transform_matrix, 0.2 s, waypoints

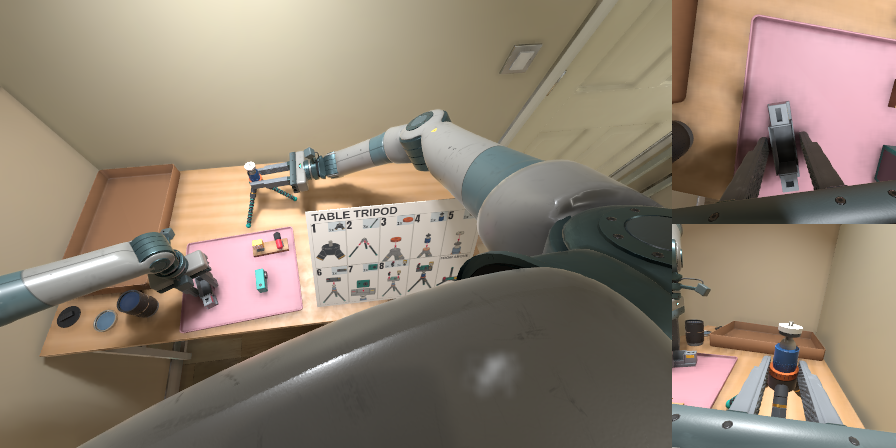R 713 -8 938, 30 94 -14, 95 -31 0, 40. L 476 242 824, -1 0 -100, 9 -100 0, 48. Base. Camera 117 -26 1611, 45 -20 -87, -40 -92 0
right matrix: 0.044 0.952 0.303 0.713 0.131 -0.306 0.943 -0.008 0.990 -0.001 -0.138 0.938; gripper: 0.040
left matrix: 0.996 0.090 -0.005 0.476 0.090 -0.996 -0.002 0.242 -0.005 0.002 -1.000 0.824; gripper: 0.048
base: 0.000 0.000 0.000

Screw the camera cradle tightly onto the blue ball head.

right matrix: 0.042 0.951 0.307 0.713 0.133 -0.310 0.941 -0.007 0.990 0.001 -0.139 0.938; gripper: 0.031
left matrix: 0.996 0.084 0.004 0.487 0.084 -0.996 -0.001 0.230 0.004 0.001 -1.000 0.858; gripper: 0.022
base: 0.000 0.000 -0.001
